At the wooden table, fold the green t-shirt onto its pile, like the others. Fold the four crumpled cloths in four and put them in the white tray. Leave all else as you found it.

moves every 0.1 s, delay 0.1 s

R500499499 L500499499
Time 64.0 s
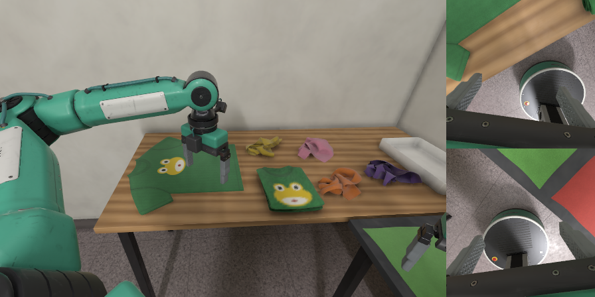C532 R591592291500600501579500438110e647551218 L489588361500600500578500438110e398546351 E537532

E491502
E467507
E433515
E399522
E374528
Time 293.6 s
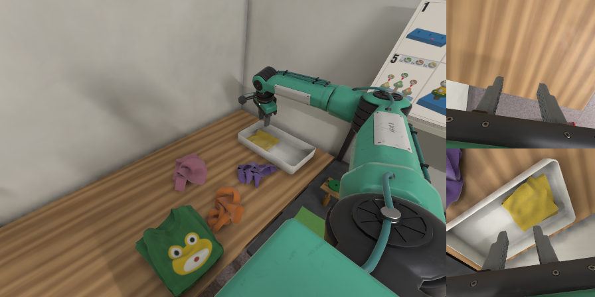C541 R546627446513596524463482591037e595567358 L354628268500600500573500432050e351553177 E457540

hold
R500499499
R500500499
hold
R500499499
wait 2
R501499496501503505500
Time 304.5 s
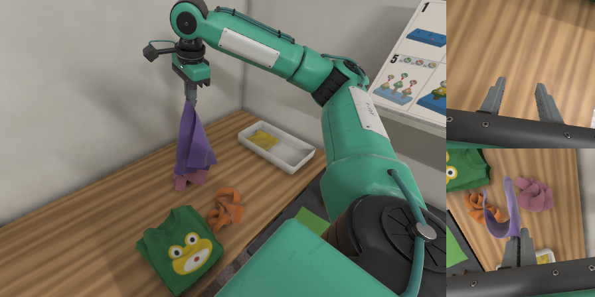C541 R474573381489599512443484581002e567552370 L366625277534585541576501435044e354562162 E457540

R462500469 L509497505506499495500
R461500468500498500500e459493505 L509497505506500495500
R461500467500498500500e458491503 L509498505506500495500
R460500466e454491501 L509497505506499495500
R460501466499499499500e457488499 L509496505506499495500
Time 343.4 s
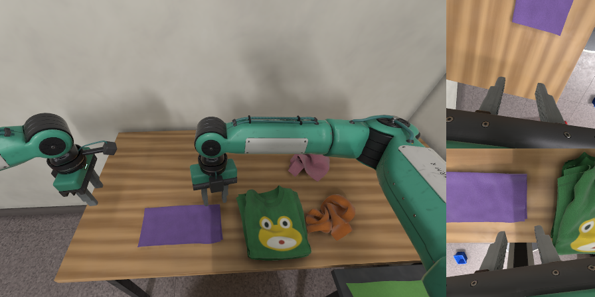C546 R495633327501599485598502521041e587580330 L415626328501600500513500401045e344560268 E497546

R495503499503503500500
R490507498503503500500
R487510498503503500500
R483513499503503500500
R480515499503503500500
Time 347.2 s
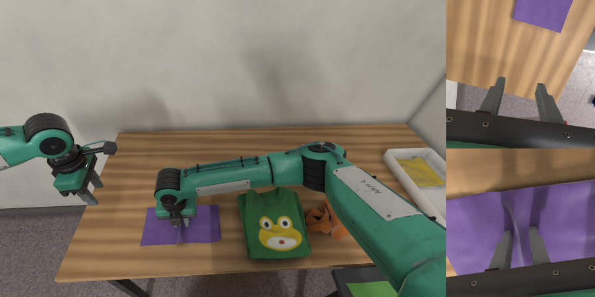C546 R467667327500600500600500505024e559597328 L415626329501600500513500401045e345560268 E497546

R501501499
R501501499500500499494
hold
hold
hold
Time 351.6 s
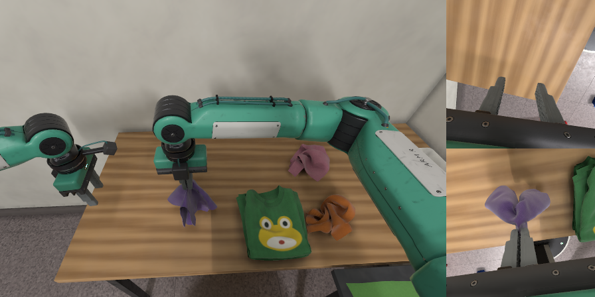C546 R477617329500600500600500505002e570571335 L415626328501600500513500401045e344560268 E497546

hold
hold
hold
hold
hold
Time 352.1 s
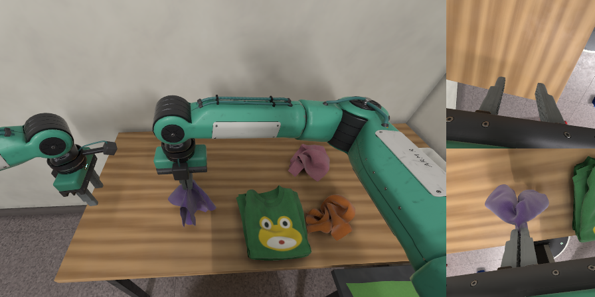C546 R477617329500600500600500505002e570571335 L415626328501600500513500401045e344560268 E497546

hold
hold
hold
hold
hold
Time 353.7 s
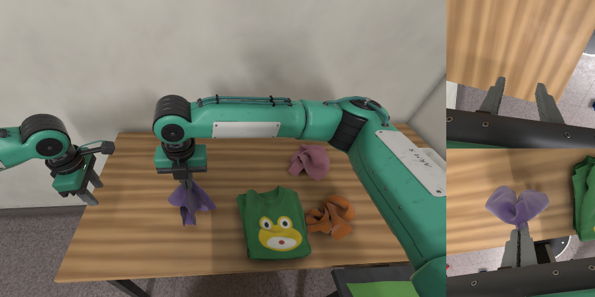C546 R477616330500600500600500499002e569571335 L415626328508600503516502401045e343561264 E497546

R503490506500510500500 L508496499507494485500
R504487510500510500500 L511494500507494485500
R504485512500510500500 L514494500507495486500
R505484513500510500500 L516493500507495486500
R505482514500510500500 L517492500507494485500
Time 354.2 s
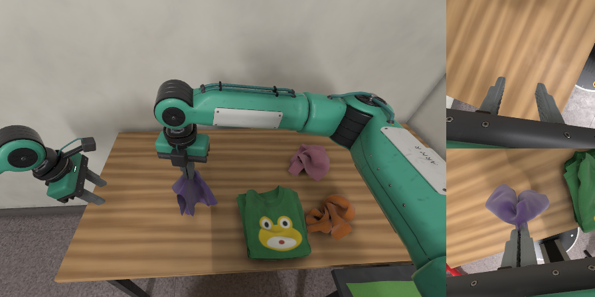C546 R479610335500600499598500481002e571568335 L421623329533593517527508404045e340561252 E497546

R506480516501510500500 L518491500506494485500
R505479517501510500500 L519491500506494486500
R506478518500510500500e501484501 L520491500507495486500
R506477519500510500500e503476501 L520491500507495486500e498499490
R506477519500510500500e503471500 L520491500507494485500e499497492
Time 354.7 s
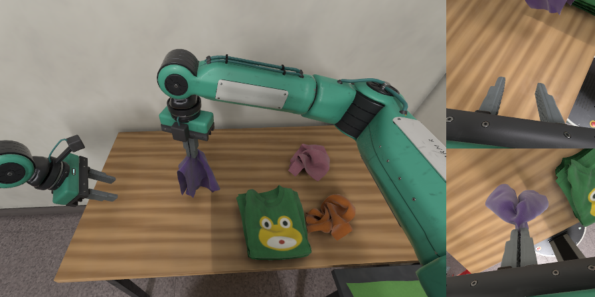C546 R482599345500600499593499464002e573559335 L431619329553579531539510408045e338561245 E497546

R506477518500511500500e503475499 L521490500507494485500
R506478518501511500500 L520492500507494486500e499501495
R506478518501510500500 L520492500507495486500e500500498
R505478517500510500500 L519491500507495486500
R506483515500510500500 L518494499506495486500
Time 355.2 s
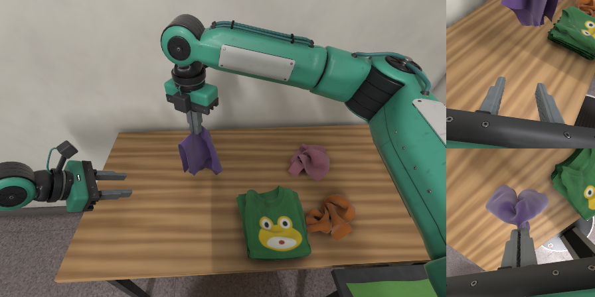C546 R484588354500600499585499447002e573550335 L441615330567559545551509414045e338562242 E497546

R505482514501510500500 L516493500507494486500
R504484512501509500500e498487499 L514494500507494486500
R503488508500508500500e497487499 L511495499505496488500
R502492504500506500500e500487498 L508496498504497492500
R502495503500505500500e498492499 L506498499503498494500
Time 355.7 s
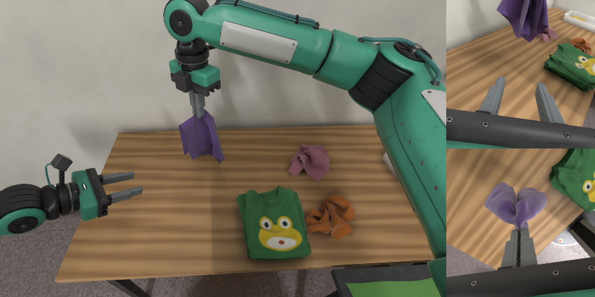C546 R485581360501600500576499435002e573543334 L446613330573538556559505420045e338565242 E497546

R502495503500504500500e499495499 L506498498503498494500
R502496502500504500500 L506498499503498494500
R502497501500504500500 L506499498502498494500
R502497500500503500500 L504499498502498494500
R502498500501503500500 L502499498502498495500
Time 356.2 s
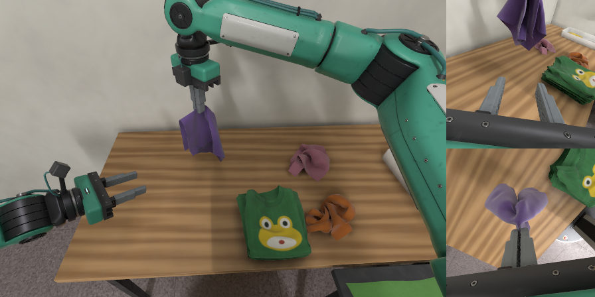C546 R486580362501600499571499429002e573541334 L448612330575528560562501422045e339573239 E497546

R501498500501504500500 L503499498503498496500
R501498500500504500500 L502499499503498496500
L500500499502498496500
R502499499500501500500 L500499499
hold
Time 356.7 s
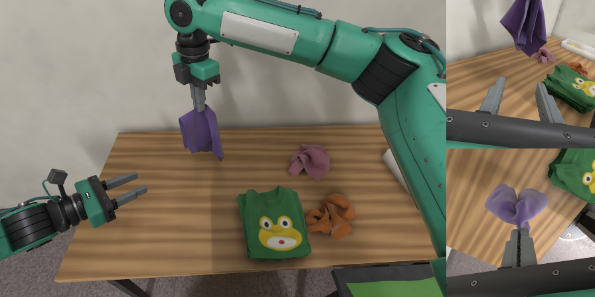C546 R486579362501600500567499426002e573541334 L448612330575521563565500424045e340581234 E497546

hold
R501499499
hold
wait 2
L501499497
hold
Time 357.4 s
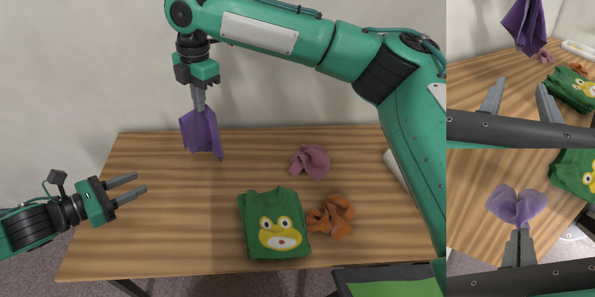C546 R486579362501600500567499426002e573541334 L448612330575521563565500424045e340582234 E497546

hold
hold
hold
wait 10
L504498502501498499496
L507496505501497499494
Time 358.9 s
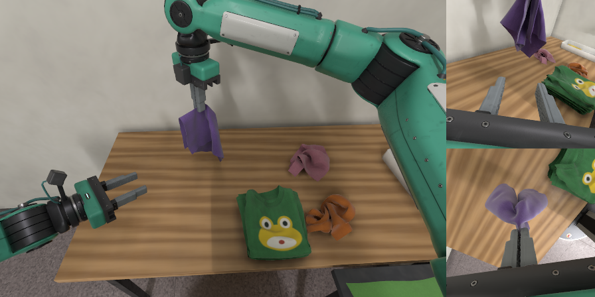C546 R486579362501600500567499426002e573541334 L449612330574520564565500424041e340583234 E497546

L512494510501497499500
L517490515501497499497
L521489519501496499500
L522488521502496499497
L523489522502497499500
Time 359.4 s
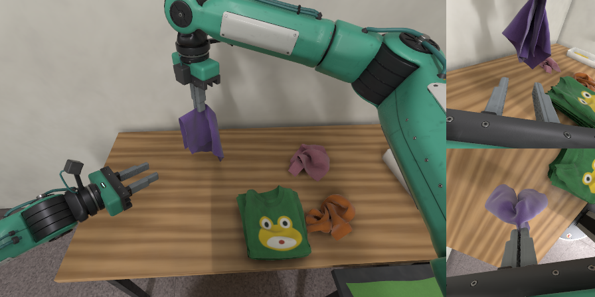C546 R486579362501600500567499426002e573541334 L457607339571517569570500428033e346599242 E497546

L524489522501497498497
L522492520501497498500
L520494518501497499500
L517497516501498500500
L516500515
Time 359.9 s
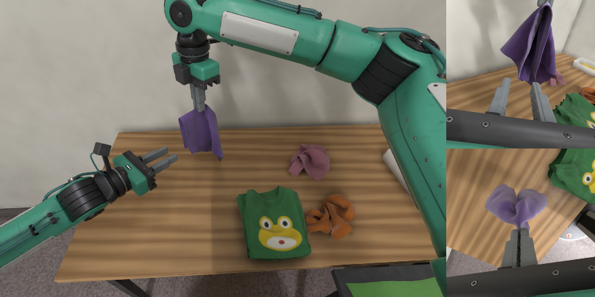C546 R486579362501600500567499426002e573541334 L468604349568514572573499432030e357613255 E497546

L515501514
L515502514
L513502513
L512502511
L509501507
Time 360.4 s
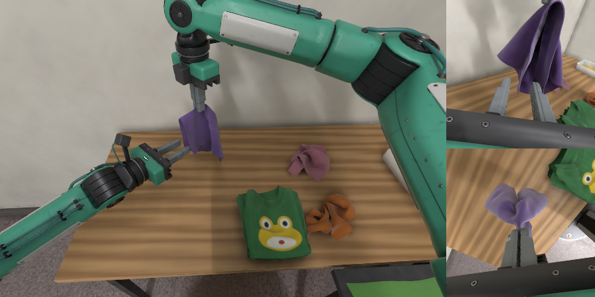C546 R486579362501600500567499426002e573541334 L474605357568514572573499432030e364619263 E497546

L506501505
hold
L502499500
hold
hold
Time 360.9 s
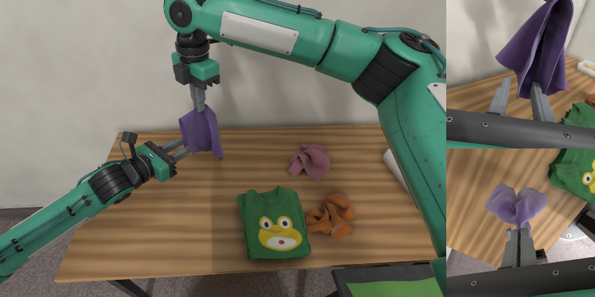C546 R486579362501600500567499426002e573541334 L476606358567514573573499432030e366620265 E497546

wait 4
L501499499500500500493
hold
hold
hold
L501499499500500500492
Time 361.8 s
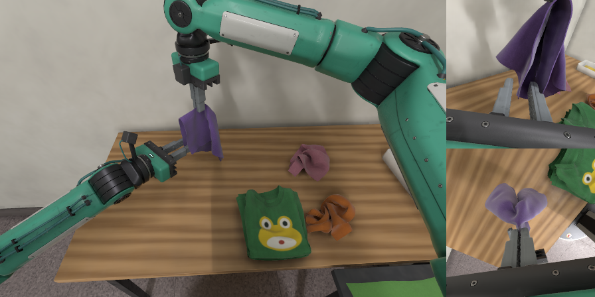C546 R486579362501600500567499426002e573541334 L476606358567514573573499432023e366620265 E497546

hold
L501499499500500500494
hold
L501499499501500500492
hold
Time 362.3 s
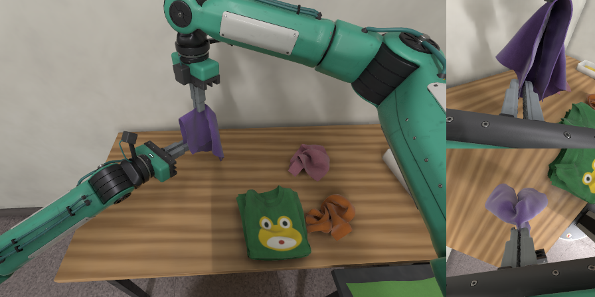C546 R486579362501600500567499426002e573541334 L476606358568513573573499432002e366620265 E497546

hold
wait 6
L501498499498501503500
L500497498496503505500
L499495498495504506500
L497494498495504505500
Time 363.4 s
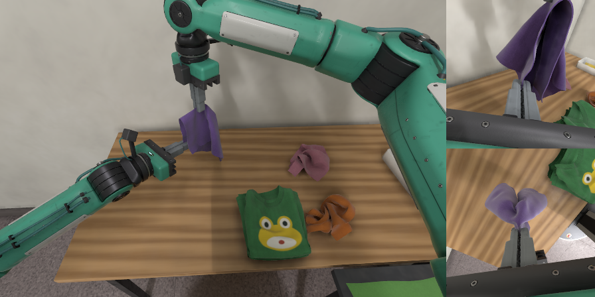C546 R486579362501600500567499426002e573541334 L475605358569519570572500430002e363613268 E497546

R501498499 L497492498495504505500
L496492498495504506500
L495490498496504506500
L494489498496504506500
R501498498 L494488498495505506500
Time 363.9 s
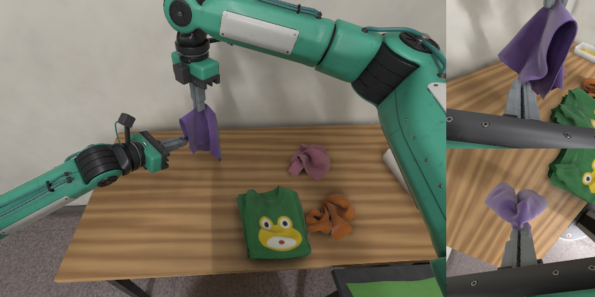C546 R486579362501600500567499426002e572541334 L473601358571531564567501425002e357599274 E497546

R501498498500500501510 L494488498495505505500
R502497499500499501507 L493487497495504505500
R503497499500498500508 L494487497495504506500e494475507
R503497499500497500500 L494487498496504506500
R503497499500497500515 L493488498496504506500
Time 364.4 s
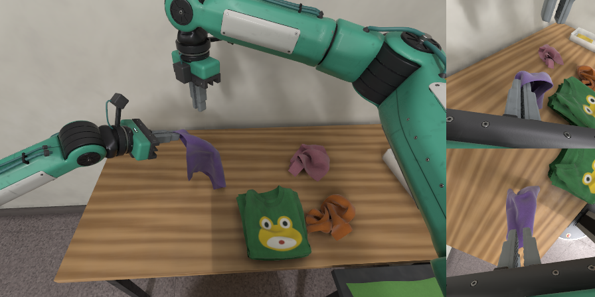C546 R486578362500600500569499427016e573541334 L469596357571544555561501420002e353585277 E497546

R504496499500497500500 L493488498495504505500
R505495499500497500508 L494488498495504505500
R506496499500497500500 L494490499495504506500
R506498499500496501500 L495490499496504506500
R507499499502492502500 L495490499496505508500
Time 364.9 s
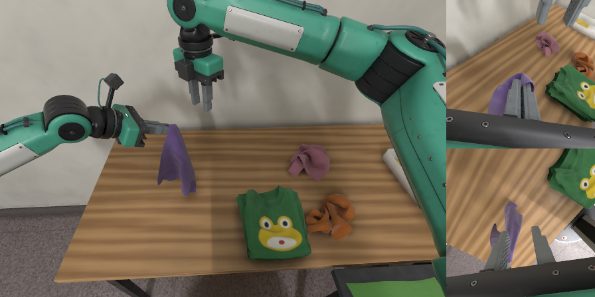C546 R488577362500600500573499431032e575540333 L465590357570555546555500416002e352578280 E497546

R508499499503487504500 L495490498496506510500
R511499498503484505500 L495491499496506510500
R513500498503484506500 L495491500497506510500
R515501498504484506500 L494491501497505511500
R516501497504484505500 L494490501497505511500
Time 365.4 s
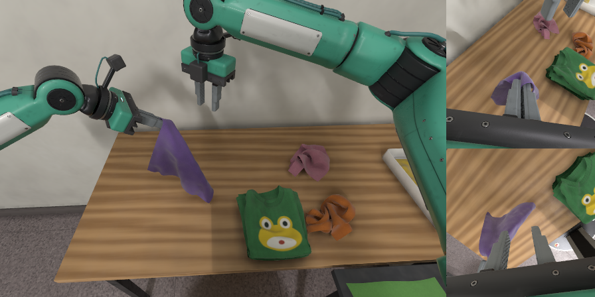C546 R493577362492600504587509451032e585544332 L462586357563569535546503411002e355572286 E497546

R517501497503484505500 L493490501497506511500
R517501497503483505500 L493490502496506511500
R518502497503483505500 L493491502496506511500
R518502497503484505500e526510492 L493491502497505511500
R517502496503484506500e523508492 L493491502497505511500
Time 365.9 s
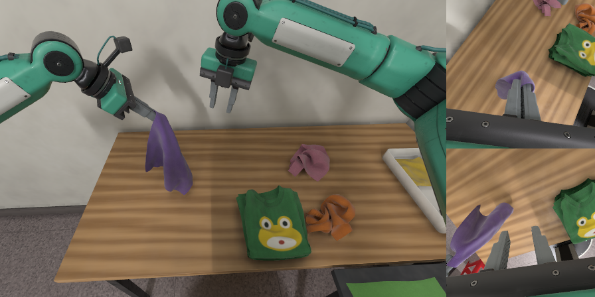C546 R501578361482598506596519480032e598549329 L457582358551582524536505407002e359566293 E497546

R515501496504484506500 L493490502497505511500
R513502497504484505500 L494491502497506510500e511485514
R511503497503484505500 L493491503497506510500
R507503497503484505500 L494492502496506511500
R505503497504484505500 L494493502496505511500
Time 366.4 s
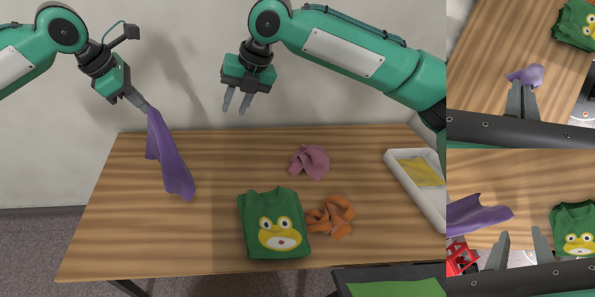C546 R508580359470595506595529510032e608555324 L453577360537592515525506403002e364559299 E497546

R502504497506486506500 L495493502497505511500
R501506497509489507500 L494493502497506511500
R500508497510490507500 L495494501497506511500
R499510497511490507500 L496494501497505511500
R498513497511489507500 L497495501497505511500
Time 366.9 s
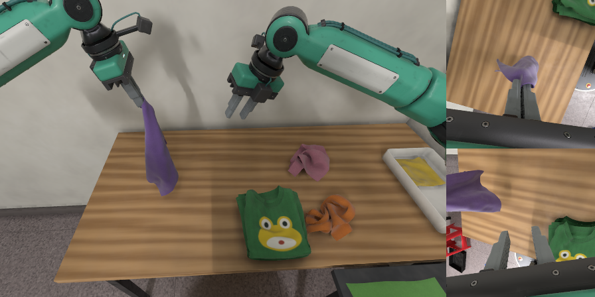C546 R508583359459590511586535536032e615562320 L450574361519598507514504401002e371553306 E497546

R498515497511489507500 L498496500497506510500e514481510
R497516497510490507500 L498497500497506510500e512476507
R497518497510490507500 L499497499497505510500e512476506
R496519497511490507500 L499498499498503507500
R497520498511490507500 L500499499
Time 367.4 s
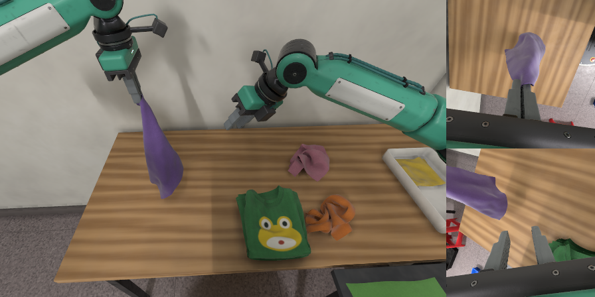C546 R506592358445582518573536558032e621572315 L449573362501600500505500400002e376543309 E497546

R495521497511490507500
R495521497511490506500
R496521497511489506500
R496521497510489507500
R496521498510490507500
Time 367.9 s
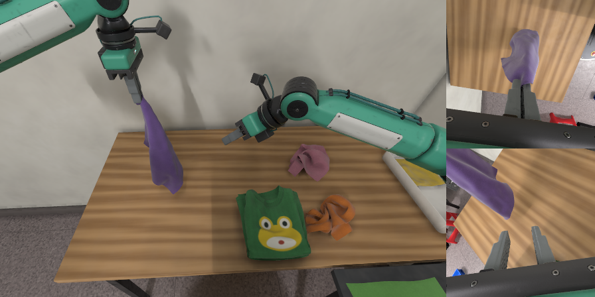C546 R504603357433570522556529578032e626583308 L449573362500600500504500400002e377543309 E497546

R496519498511490507500e506516489
R496518498511490507500
R497518498511490507500
R497516497510490507500
R497514498510490507500
